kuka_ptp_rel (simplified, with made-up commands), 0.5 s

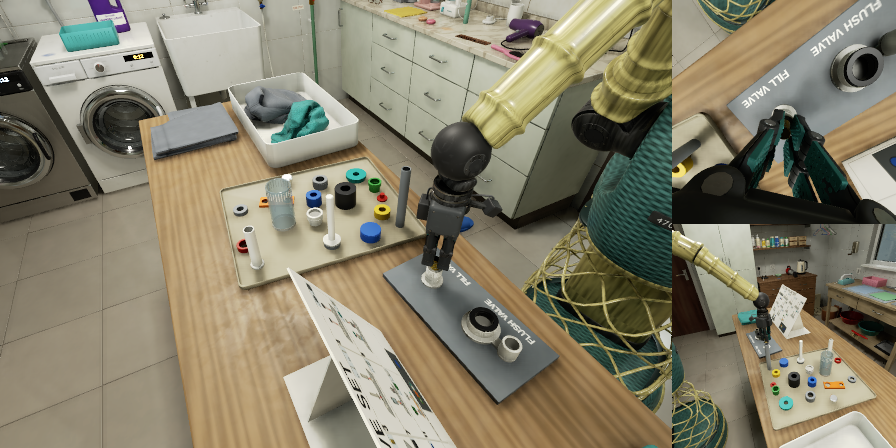R joints 155 -13 -11 113 23 -46 39, 668 -231 88, 0 0 -100, 86 50 0, 12. Torso joints 457. Camera 1102 39 612, -43 -60 -67, -79 61 -3

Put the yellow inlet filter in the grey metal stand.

PTP_REL {A1 -1.02, A2 0.24, A3 0.25, A4 0.38, A5 0.27, A6 1.46, A7 -0.18}
GRIP(0.0)
